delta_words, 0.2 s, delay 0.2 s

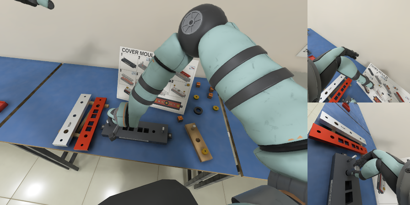R -152 508 294, -4 100 7, -72 -8 69, 11, tips 14 27 104, 20 49 106, 5 50 105. L -206 68 287, 61 52 60, 73 -7 -68, 81, tips 13 10 103, 18 -89 104, 3 -89 105. Base. Head -16 45. Camera 579, 2 78 63, 100 -3 0

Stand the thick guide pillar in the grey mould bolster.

R right 1 down 4 away 1 tipnear 1 tipleft 1 close 11t501517494i498490496m500492496 L right 0 tipaway 0 B500500500
